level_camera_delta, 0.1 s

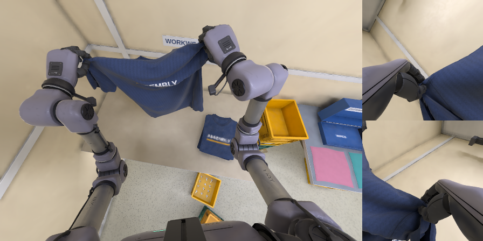R 81 295 393, -15 61 78, -45 -74 50, 0, tips 16 47 121, 22 60 126, 5 61 126, -11 52 123, -29 52 109. L -332 325 348, -8 64 76, -5 76 -65, 0, tips 15 -49 121, 22 -60 126, 5 -58 125, -11 -53 122, -29 -54 109. Base. Camera 1005, 0 93 36, 100 0 0

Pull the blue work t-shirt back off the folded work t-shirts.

R500499500500500500500t506531480i498473488m500484492r500499499l500500500 L500499500500500500500t506469479i498526489m500513494r500500500l500500500 B500500499
